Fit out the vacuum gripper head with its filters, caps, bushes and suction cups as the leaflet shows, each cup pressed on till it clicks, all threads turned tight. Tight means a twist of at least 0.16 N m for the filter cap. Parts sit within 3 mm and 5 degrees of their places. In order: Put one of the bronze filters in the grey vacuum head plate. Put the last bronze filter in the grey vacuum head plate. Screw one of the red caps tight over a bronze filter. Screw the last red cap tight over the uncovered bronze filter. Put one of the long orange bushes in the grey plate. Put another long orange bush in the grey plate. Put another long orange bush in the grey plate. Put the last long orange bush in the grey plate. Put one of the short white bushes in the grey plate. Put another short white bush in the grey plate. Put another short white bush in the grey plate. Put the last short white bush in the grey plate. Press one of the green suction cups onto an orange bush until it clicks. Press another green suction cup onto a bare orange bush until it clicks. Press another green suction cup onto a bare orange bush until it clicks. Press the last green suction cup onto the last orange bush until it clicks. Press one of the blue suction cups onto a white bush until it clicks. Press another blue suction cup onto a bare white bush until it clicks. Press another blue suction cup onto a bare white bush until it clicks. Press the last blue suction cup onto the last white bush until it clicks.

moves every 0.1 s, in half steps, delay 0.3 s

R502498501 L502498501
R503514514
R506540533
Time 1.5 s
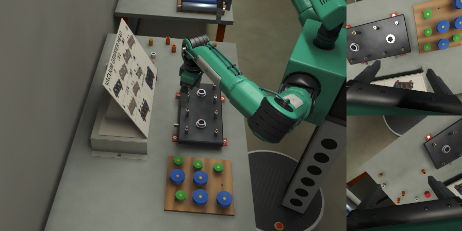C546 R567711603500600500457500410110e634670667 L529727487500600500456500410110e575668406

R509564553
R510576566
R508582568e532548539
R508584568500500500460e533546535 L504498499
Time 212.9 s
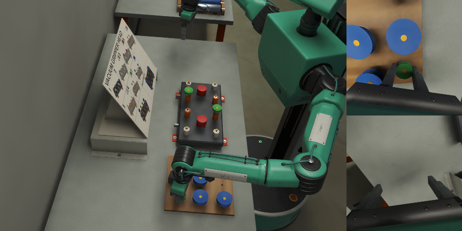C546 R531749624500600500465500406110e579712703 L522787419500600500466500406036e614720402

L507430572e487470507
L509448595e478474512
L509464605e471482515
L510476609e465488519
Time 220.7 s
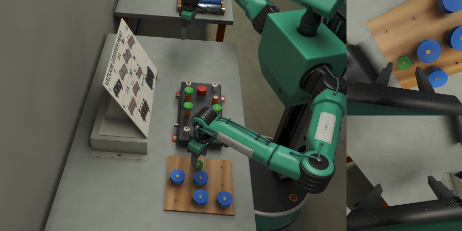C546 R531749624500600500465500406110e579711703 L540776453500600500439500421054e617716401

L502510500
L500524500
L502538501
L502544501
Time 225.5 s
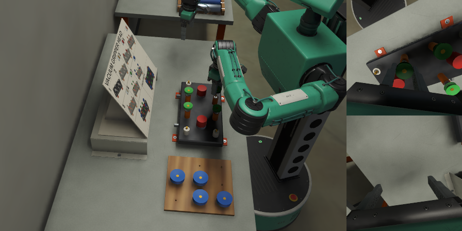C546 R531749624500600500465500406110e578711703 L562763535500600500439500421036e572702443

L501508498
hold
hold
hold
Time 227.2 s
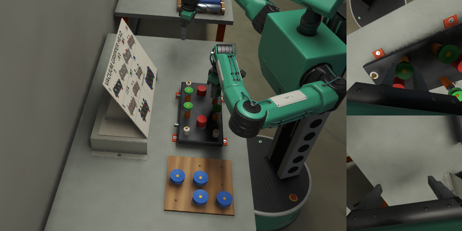C546 R531749624500600500465500406110e578711703 L562767535500600500439500421036e571706442

L504498499
hold
hold
hold
L504498499500500500515
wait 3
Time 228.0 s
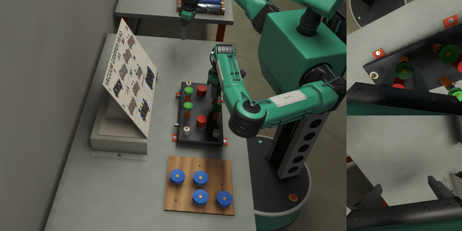C546 R531749624500600500465500406110e579711703 L562767535500600500439500421036e571706442

L501486496
L498454492
L492432477500500500519
L481438447
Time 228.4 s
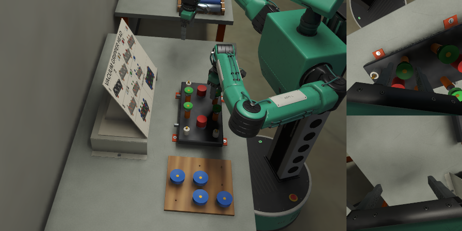C546 R531749624500600500465500406110e579711703 L562767535500600500439500421051e571706443

L470462419
L464490402
L461508398
L461514398e553520438
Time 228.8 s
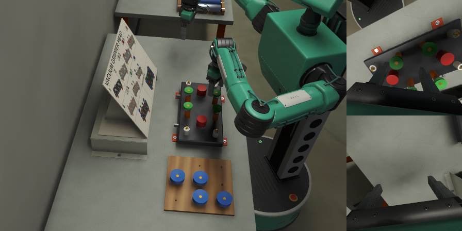C546 R531749625500600500465500406110e578711703 L558756528500600500439500421070e575701438

L461514400e554512443
L461514400
L461514398
L461516398
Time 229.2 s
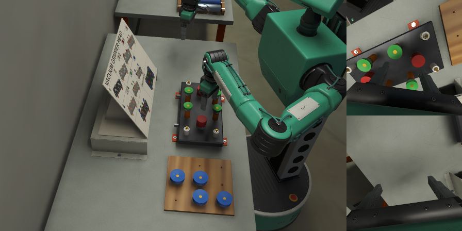C546 R531749624500600500465500406110e579711703 L550757507500600500439501421070e586704423

L461516398
L459514401
L461514400
L461514400e528510481
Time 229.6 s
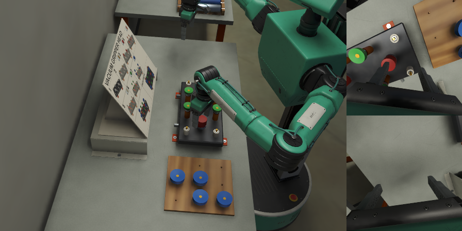C546 R531749624500600500465500406110e579711703 L539761484500600500439500421070e599709412

L461514398500500500500e525508484
L459514401e516506490
L461516400
L460518403
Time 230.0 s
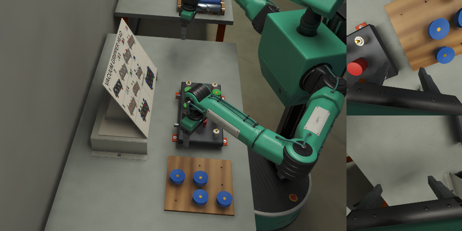C546 R531749624500600500465500406110e579711703 L532764466500600500439500421070e604711408

L464522412
L476532436
L487530464
L497518486
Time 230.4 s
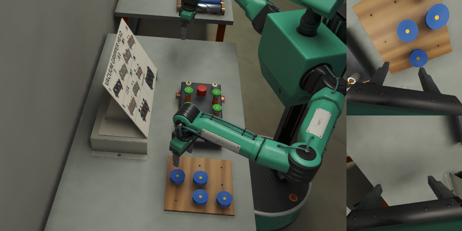C546 R531749624500600500465500406110e579711703 L523768445500600500439501421070e607713406

L500504498
hold
hold
hold
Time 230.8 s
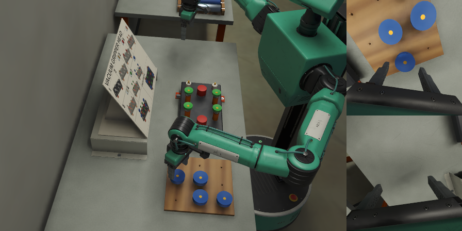C546 R531749624500600500465500406110e579711703 L520773438500600500439500421070e607716406

hold
L502496501
hold
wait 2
L501510498
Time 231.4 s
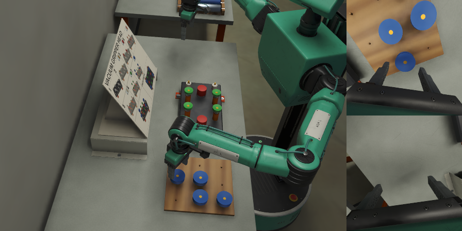C546 R531749624500600500465500406110e579711703 L520773438500600500439500421070e607716406

L499524494
L501544494e494516501
L501556496e494520501
L501550498e493518504
L502536500
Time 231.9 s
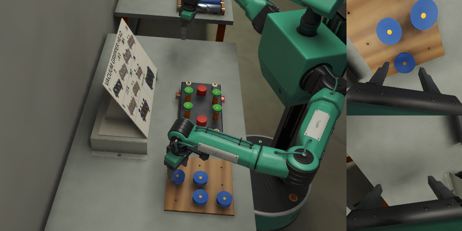C546 R531749624500600500465500406110e579711703 L519776438500600500439500421070e607717406

L502514501
hold
L502498500
L502498500500500500476
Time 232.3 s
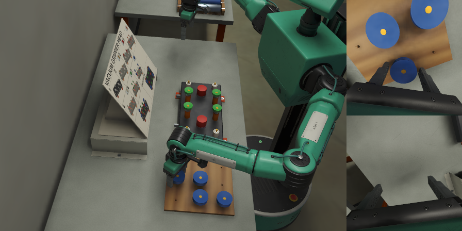C546 R531749624500600500465500406110e579711703 L519786438500600500439500421070e607720406

hold
hold
hold
hold
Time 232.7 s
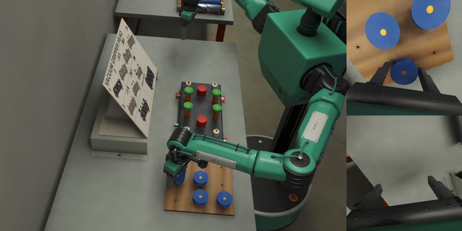C546 R531749624500600500465500406110e579711703 L519786438500600500439500421058e607721406

hold
L502464500
L502428500
L502398501
L504394509e495454505
L505398530
